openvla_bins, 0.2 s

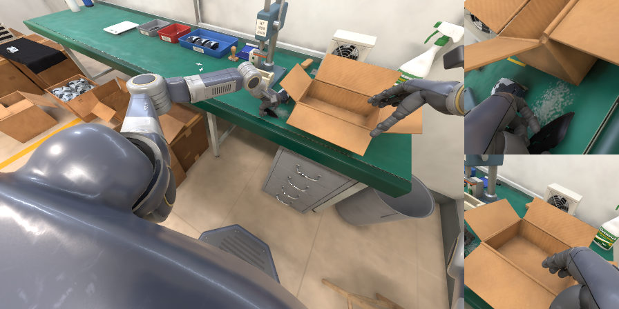R 368 -100 398, -26 36 89, 38 -81 44, 96, tips 15 -12 123, 21 106 124, 4 106 125, -13 107 122, -28 104 102. L 164 -188 700, 4 53 85, -83 49 -27, 15, tips 19 -25 106, 17 -66 107, 6 -44 66, -10 -41 59, -22 -40 54. Camera 479, 0 -55 -83

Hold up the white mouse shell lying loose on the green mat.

128 128 128 128 128 128 255 128 128 128 128 128 128 128 128 128 128 128 128 128 128 128 126 128 128 129 149 161 31 128 128 128 128 128 128 128 128 128 128 128 128 128 128 128
